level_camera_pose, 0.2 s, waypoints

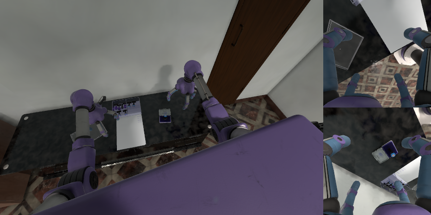R 137 772 614, -15 99 -3, -96 -16 -23, 160, tips 0 -92 179, 87 0 179, 0 87 179, -87 0 179. L -385 799 417, 6 100 -1, 91 -5 40, 160, tips 0 93 179, 87 0 179, 0 -87 179, -87 0 179. Camera 998, 0 82 57, 100 0 0
R534693403485599497404484477160t500500500i500500500m500500500r500500500 L404700354506600499591495540160t500500500i500500500m500500500r500500500

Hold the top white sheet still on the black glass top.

R531699400474597496405474481142t500508500i488500500m500488500r512500500 L409707352511599499587491548144t500492500i489500500m500511500r511500500
